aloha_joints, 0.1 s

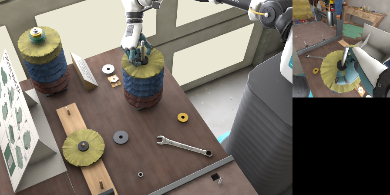R joints 24 75 103 111 -77 1, 452 -373 240, -19 46 -87, 91 41 2, 29, tips 16 17 107, 16 78 108, 6 43 74, -10 41 65, -21 39 59. Torso joints 271. Base. Camera 942 383 1242, -32 -49 -81, -83 55 0
[0.426, 1.302, 1.793, 1.930, -1.336, 0.023, 0.30, 0.016, 0.017, 0.107, 0.016, 0.078, 0.108, 0.006, 0.043, 0.074, -0.010, 0.041, 0.065, -0.021, 0.039, 0.059, 0.271, 0.000, 0.000, 0.000]

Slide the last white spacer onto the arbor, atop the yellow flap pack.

[0.543, 1.231, 1.709, 1.878, -1.464, 0.021, 0.31, 0.015, 0.014, 0.109, 0.016, 0.080, 0.110, 0.006, 0.043, 0.074, -0.010, 0.040, 0.066, -0.021, 0.039, 0.059, 0.271, 0.000, 0.000, 0.000]
